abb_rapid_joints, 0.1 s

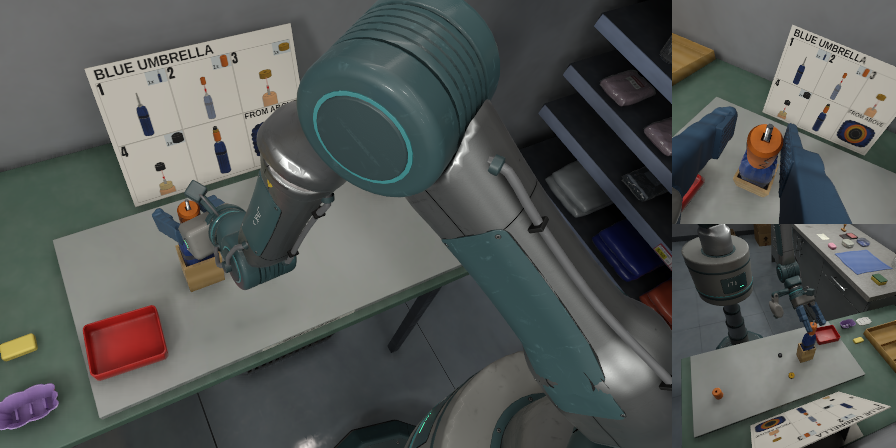R joints -14 48 120 -152 43 -7, 666 77 261, 80 -13 -59, -16 -99 0, 54. Torso joints 398. Base. Camera 219 310 1015, 30 -43 -85, -69 -71 12
MoveAbsJ [-14.0,48.1,119.6,-152.4,43.1,-7.1], vmax, fine, tool0;
g_MoveTo 53.7;
Set_torso [397.9];
Set_base [0.0,0.0,0.0];

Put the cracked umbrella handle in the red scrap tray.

MoveAbsJ [-14.0,48.1,119.6,-152.2,43.0,-7.2], vmax, fine, tool0;
g_MoveTo 13.7;
Set_base [0.1,-0.1,0.0];
